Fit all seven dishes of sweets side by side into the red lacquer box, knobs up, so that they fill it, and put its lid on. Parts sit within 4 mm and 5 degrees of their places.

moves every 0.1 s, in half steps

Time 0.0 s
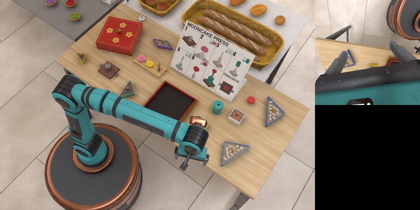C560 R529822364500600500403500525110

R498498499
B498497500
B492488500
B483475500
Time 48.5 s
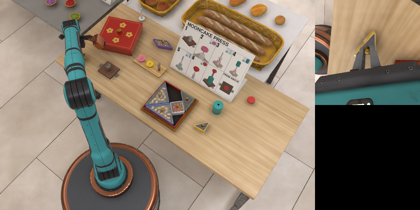C560 R375871547500600500502500600013

R500472498
R502446498
R504422496
R514410490500496500500
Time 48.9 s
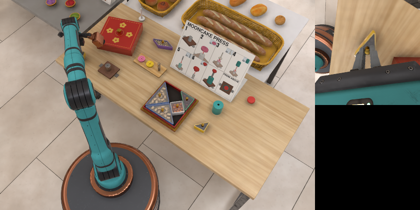C560 R375865547500600500502500600013

R528414479500490500500
R555436459500478500500
R582460440500468500500
R604478423500462500500
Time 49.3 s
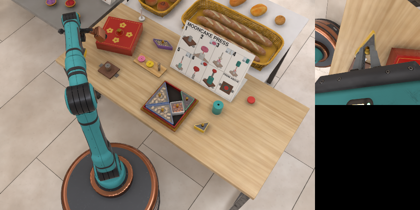C560 R380855544500600500495500600013

R614486414500458500500
R618492410500456500500
R618494410500456498500
R620494408500456498500
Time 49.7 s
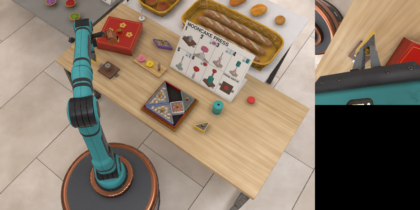C560 R398853531499600500473500596013

R621494408501454498500
R621496409501454498500
R621496410501454498500
R619496410501456498500
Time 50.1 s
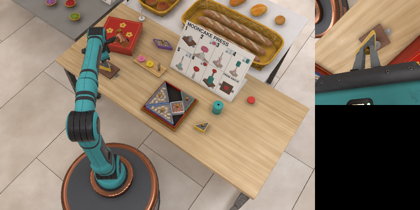C560 R419852515500600500447500585013

R620496410500456500500
R620496409500456500500
R620496409500454497500
R621498410500454497500
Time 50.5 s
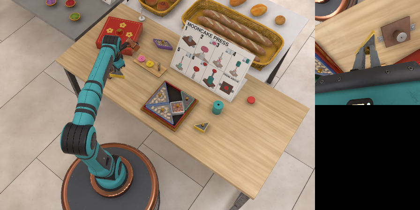C560 R438852501499600500428499569013

R621496409500454497500
R620496410499456498500
R619496409499456498500
R620496410499456498500
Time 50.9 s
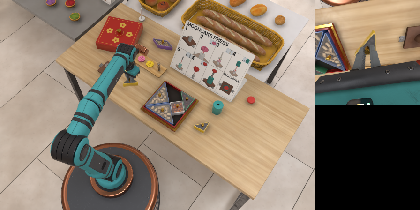C560 R457852487499600500413499549013

R619498410499454498500
R621496410499454498500
R621496409499454498500
R622496410499456498500
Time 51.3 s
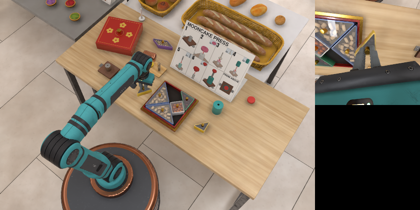C560 R476852473499600500403499526013

R621498410499456498500
R621498410500454498500
R621498410500454498500
R622500410498454498500
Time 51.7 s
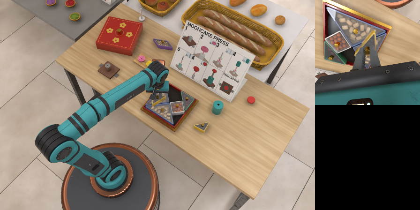C560 R494852460499600501400499501013

R619504411498456498500
R613520416498460498500
R599534425498464498500
R573540443498474498500
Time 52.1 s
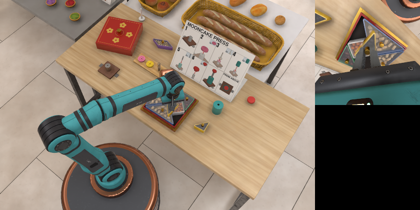C560 R512854446499600501402499478013

R545536465498484498500
R522522481
R509510492
R503502497
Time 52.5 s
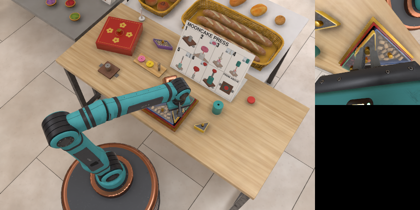C560 R518859442500600500404500472013

hold
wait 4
R496498499
hold
hold
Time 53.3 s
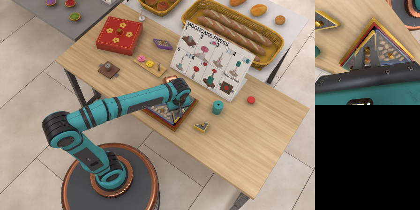C560 R518859442500600500404500472013

hold
R498498499
R498500499
R496504499502500499500
R496508499
R496510499
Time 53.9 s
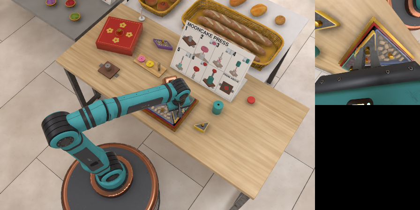C560 R518860442500600501404501472013

R498512499
R500512500
R500512500
R499512498
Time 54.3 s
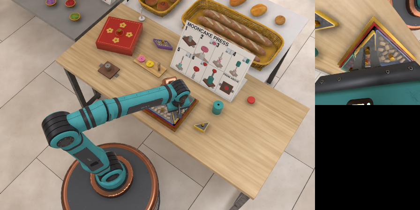C560 R518862442500600501404501472013

R499512498
R499512498
R498512499
R498512499
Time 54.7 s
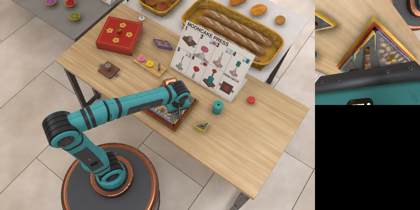C560 R518864442500600501404501472013

R498512499
R499514498
R499514498
R499512498
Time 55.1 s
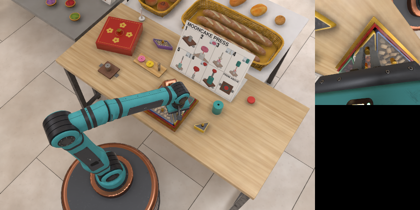C560 R518867442501600501404501472013

hold
R498502499
hold
hold
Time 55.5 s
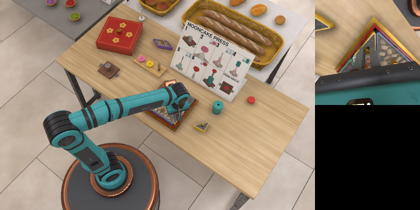C560 R518868442501600501404501472013

R498498499500500500521
hold
hold
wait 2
R501488498
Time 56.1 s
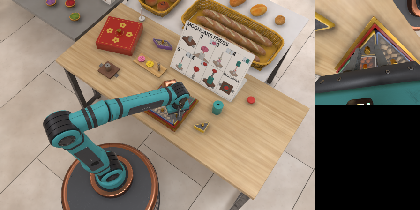C560 R518868442500600501404501472034

R501476498
R506456495
R515442492
R543448481
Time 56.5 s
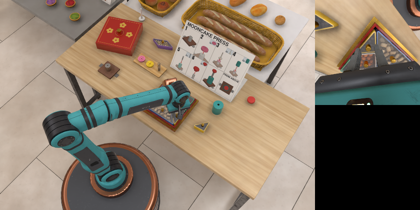C560 R518864442500600501404501472034

R573464472
R601490461
R617508458
R624520454
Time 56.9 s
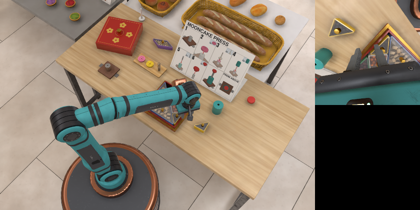C560 R532860437500600501404500472034

R620524454498500499500
R597522462
R569516472
R538508484
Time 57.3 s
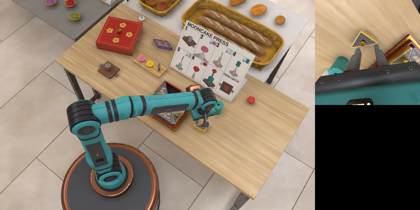C560 R549863431500600501404500472034

hold
hold
hold
hold
R499508498
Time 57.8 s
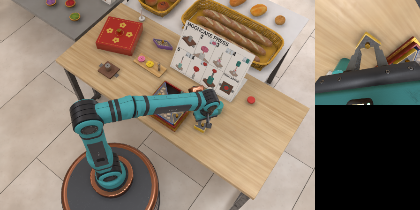C560 R551864430500600500404500472034

R499518498
R499530498
R498534499
R496530499
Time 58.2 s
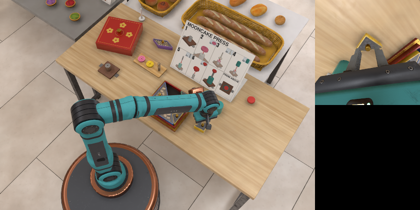C560 R551868430500600500404500472034

R496522499
R498512499
hold
hold
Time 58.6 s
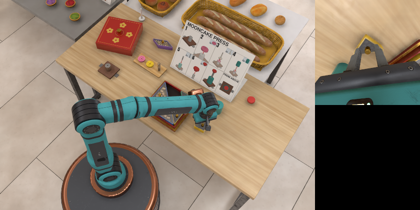C560 R551871430500600500404500472034

R498498499500500500466
hold
hold
hold
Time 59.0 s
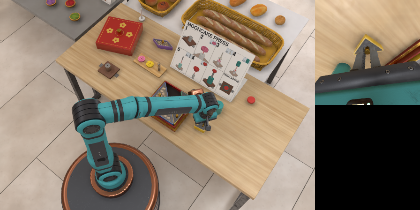C560 R551871430500600500404500472013

R499496498
R499488498
R499474498
R496448499
R496424501
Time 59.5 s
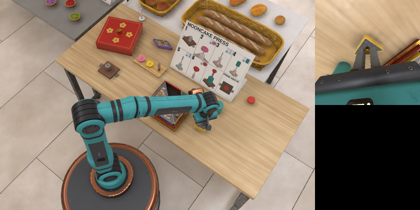C560 R551868430500600500404500472013

R489414507500504500500
R480418519500512500500
R462438539500524500500
R445458557500534500500
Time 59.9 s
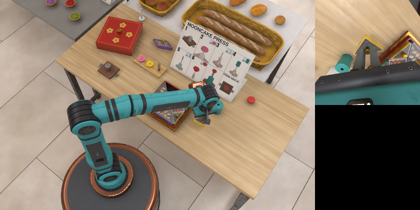C560 R550857432500600500403500475013

R432476570500542500500
R425484578500546500500
R421488581502550500500
R421490582502550500500
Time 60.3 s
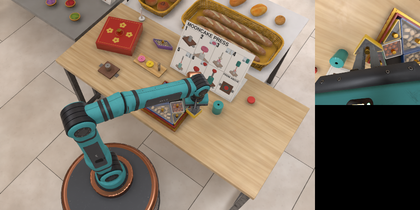C560 R540853443500600499400500497013

R419490583502550500500
R418490583502550500500
R420492583502550500500
R422498581502550500500
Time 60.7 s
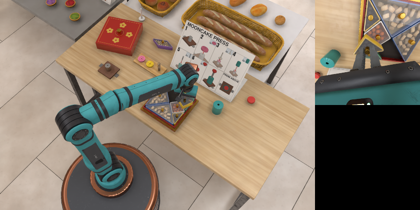C560 R526852458500600500404501529013

R425516577502546499500
R432534570500542500500
R449542552500532500500
R467538533501520502500
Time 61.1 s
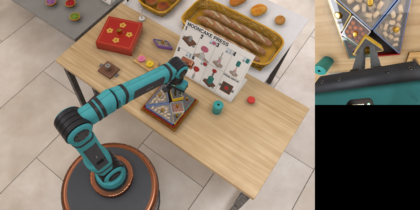C560 R515856469501600499414501550013

R483522515
R491510505
hold
hold
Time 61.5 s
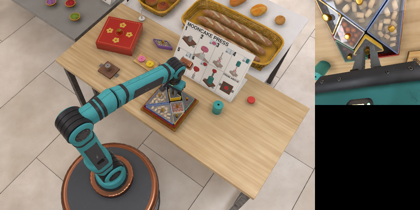C560 R513859472500600500416500554013

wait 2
R499500498
R497504499
R497508499
R497510499
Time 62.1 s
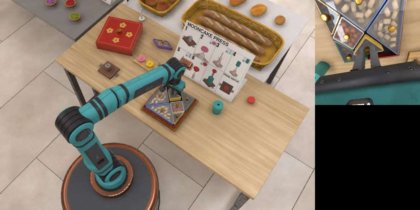C560 R513860472500600500416500554013

R499512498
R499512498
R499512498
R499512498
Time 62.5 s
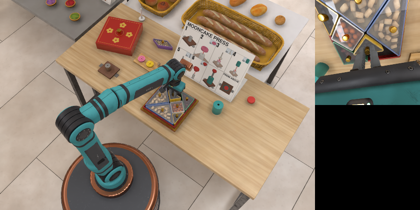C560 R513863472500600500416500554013

R499512498
R499512498
R497512499
R497512499
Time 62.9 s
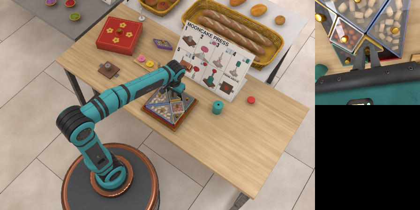C560 R513865472500600500416500554013

R497512499
R499512498
R499512498
R499512498
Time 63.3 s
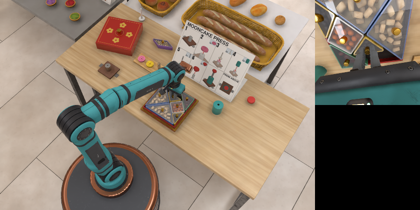C560 R513867472500600500416500554013

hold
hold
hold
hold
R499498498500500500521
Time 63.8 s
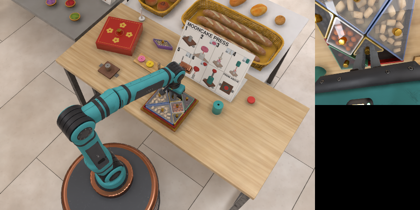C560 R513868472500600500416500554013

hold
hold
hold
R497496499
R497488499
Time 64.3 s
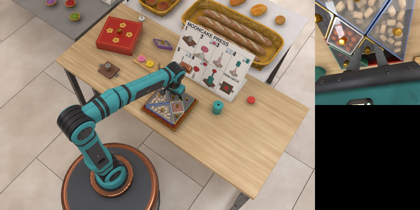C560 R513868472500600500416500554034

R497474499
R497454507502496499500
R496440517502492499500
R493444542500480500500
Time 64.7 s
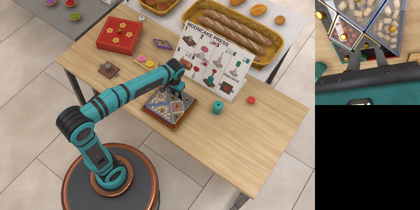C560 R513861473500600500414500552034

R490458567500468500500
R486474591500458500500
R483484606500452500500
R480486618500450500500
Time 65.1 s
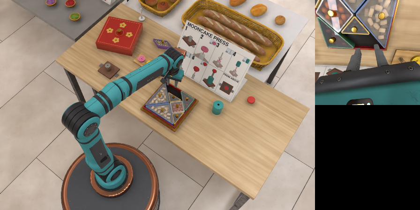C560 R511857487500600500405501531034

R479486627500450500500
R478486633500452500500
R479488638502454500500
R478490641502456500500
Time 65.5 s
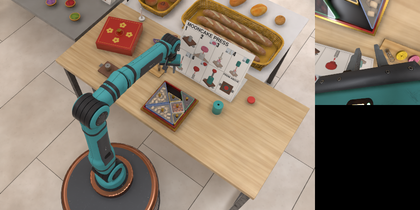C560 R508855508501600499400501505034

R478492644502458502500
R477496645502462502500
R477502645502466502500
R477510642502472500500
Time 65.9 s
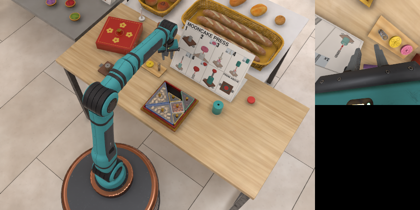C560 R505855531500600500401500484034

R478518642500476500500
R477526642500480500500
R478530643500484500500
R479532639502488500500
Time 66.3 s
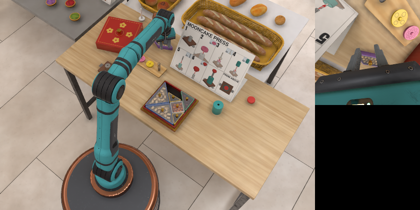C560 R502859554500600499404500473034

R480530631502490501500
R483524605
R486516575
R491508543
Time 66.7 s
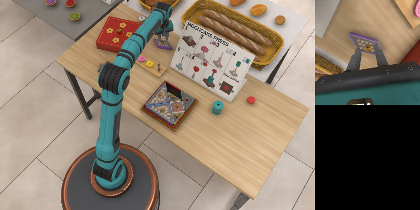C560 R499864571500600500405500470034

hold
hold
hold
hold
R499508497
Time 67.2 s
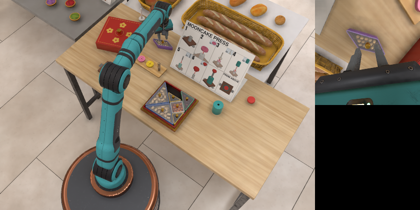C560 R499864572500600500405500470034

R499518497
R499530497
R498534499
R498530499
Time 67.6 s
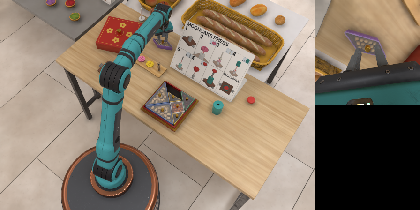C560 R499869572500600500405500470034

R498522499
hold
hold
hold
